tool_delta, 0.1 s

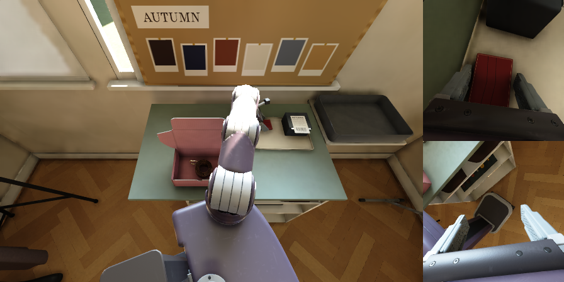R 414 540 -114, -6 90 42, 87 26 -42, 94. L 297 808 652, 64 77 3, 5 0 -100, 77. Base. Head 70 57. Camera 1635, 0 84 55, 100 0 0

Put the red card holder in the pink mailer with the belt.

R500500500500500500500 L499500502500500500500 B500500500 E499500
